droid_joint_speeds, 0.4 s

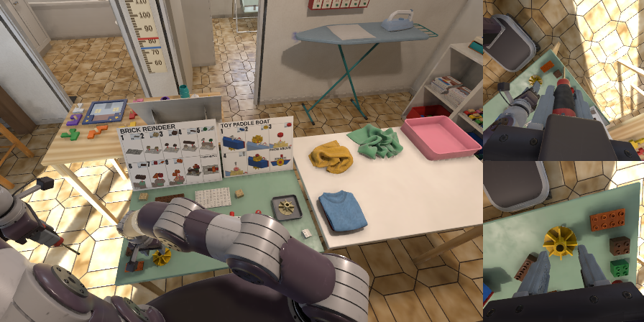R joints -57 67 25 46 0 42 63, 341 243 73, 1 0 -100, 10 100 1, 46. L joints 43 10 24 100 2 46 85, 330 437 333, 2 -2 -100, 78 63 0, 30. Torso joints 769. Base. Camera 18 -11 900, 63 -12 -77, -19 -98 0

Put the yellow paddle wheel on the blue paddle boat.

[0.01, 0.11, -0.01, -0.06, 0.00, -0.04, -0.01, 0.51, 0.00, 0.00, 0.00, 0.00, 0.00, 0.00, 0.00, 0.78, 0.000, 0.000, 0.000, 0.000]
